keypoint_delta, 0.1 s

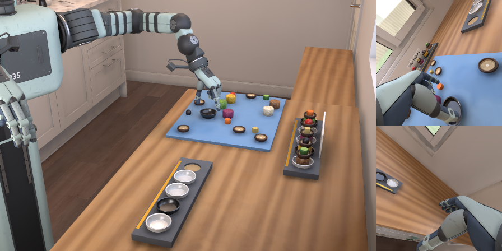R -307 354 719, 0 100 0, 74 0 -67, 81, tips 13 -10 103, 18 89 104, 3 90 105, -11 90 102. L 63 573 1344, 0 100 -1, -74 1 67, 50, tips 13 3 105, 12 -82 106, 5 -37 62, -8 -34 55. Base. Camera 639, 0 43 90, 100 0 0

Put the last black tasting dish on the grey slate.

L504504518502500498496500505t500499500i500500500m500500499r500500499 B500500500
